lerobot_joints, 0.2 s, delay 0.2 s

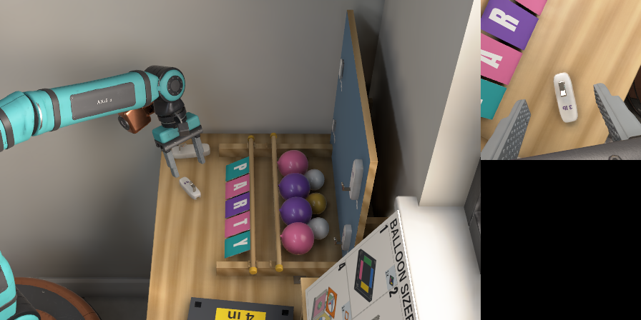R joints -26 -4 114 -25 75 -77, 576 145 891, 14 -39 -91, -94 -34 0, 67. Camera 298 -1176 2358, 20 65 -73, 96 -29 1
{"j1.pos": -25.5, "j2.pos": -4.2, "j3.pos": 113.6, "j4.pos": -25.0, "j5.pos": 74.6, "j6.pos": -76.9, "grip.pos": 61}

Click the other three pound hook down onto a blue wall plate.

{"j1.pos": -25.5, "j2.pos": -3.0, "j3.pos": 117.1, "j4.pos": -25.6, "j5.pos": 70.4, "j6.pos": -74.9, "grip.pos": 41}
